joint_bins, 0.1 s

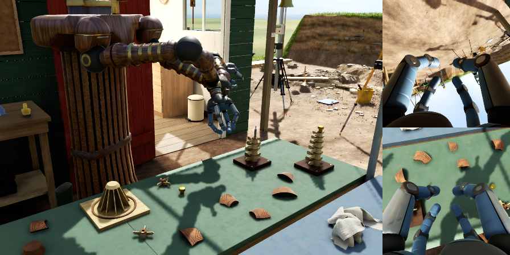R joints 2 99 -114 107 -109 100 103, 622 22 238, 46 -47 -75, -88 -16 -44, 45, tips 0 -33 178, 32 0 178, 0 32 178, -33 0 178. L joints 2 65 86 122 -27 -80 -133, 430 852 304, 39 66 -64, -92 35 -20, 48, tips 0 34 179, 34 0 179, 0 -34 179, -34 0 179. Torso joints 397. Base. Camera 1078 -1436 769, -38 87 -33, 92 40 0

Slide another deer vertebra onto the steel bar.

127 129 121 133 132 131 143 59 128 126 129 131 128 129 128 131 129 125 128 130 128 129 127 128 126 128 129 64 128 128 128 128 128 128 128 128 128 128 128 128 127 128 128 128
